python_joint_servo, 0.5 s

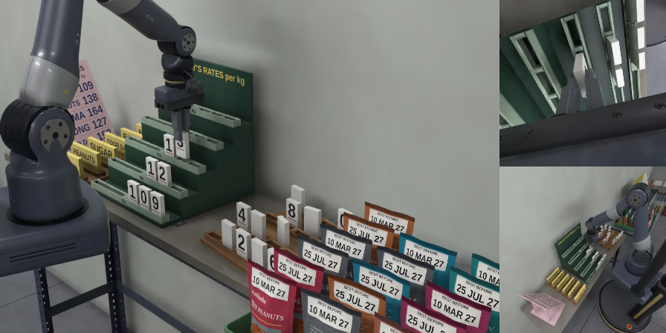R joints -22 26 102 1 52 95, 410 147 179, 0 1 -100, -96 -29 0, 11. Torso joints 498. Base. Camera -165 -1448 762, 40 84 -37, 90 -43 -2
arm.servo_j([-0.392, 0.454, 1.782, 0.010, 0.904, 1.663])
arm.gripper.move(0.011)
torso.move(0.498)
base.move(0.000, 0.000, 0.000)

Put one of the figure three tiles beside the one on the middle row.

arm.servo_j([-0.399, 0.483, 1.792, -0.003, 0.865, 1.678])
arm.gripper.move(0.000)
